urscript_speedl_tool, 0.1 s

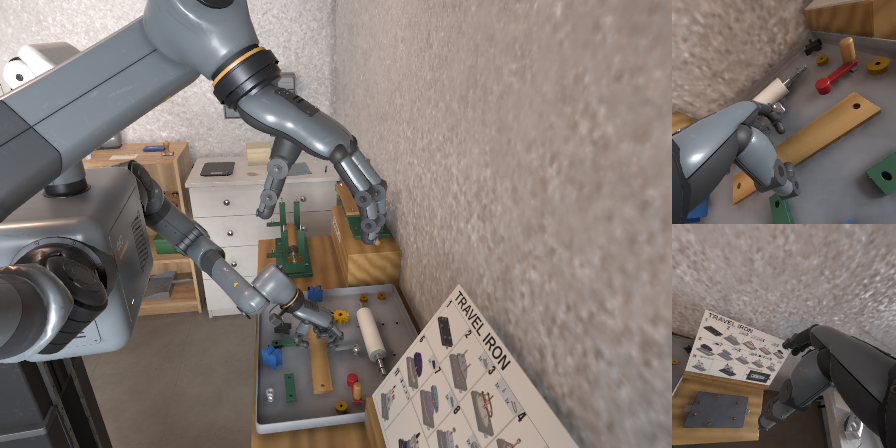R -18 186 405, 0 100 0, 98 0 -21, 96, tips 17 -13 122, 29 106 123, 6 107 125, -18 107 121. L -39 749 821, 0 100 0, -99 0 -13, 28, tips 17 -16 108, 27 -77 109, 6 -44 75, -13 -40 67. Base. Camera 775, 0 44 90, 100 -1 0

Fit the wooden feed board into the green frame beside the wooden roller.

speedl(in_tool([0.000, 0.000, 0.000, 0.00, 0.00, 0.00]), a=5) # right
rq_move(0) # right
set_thumb([0.000, 0.000, 0.000]) # right
set_index([0.000, 0.000, 0.000]) # right
set_middle([0.000, 0.000, 0.000]) # right
set_ring([0.000, 0.000, 0.000]) # right
speedl(in_tool([-0.001, 0.003, 0.022, 0.00, 0.04, 0.04]), a=5) # left
rq_move(179) # left
set_thumb([0.000, 0.000, 0.000]) # left
set_index([0.000, 0.000, 0.000]) # left
set_middle([0.000, 0.000, 0.000]) # left
set_ring([0.000, 0.000, 0.000]) # left
set_base([0.000, 0.000, 0.00])
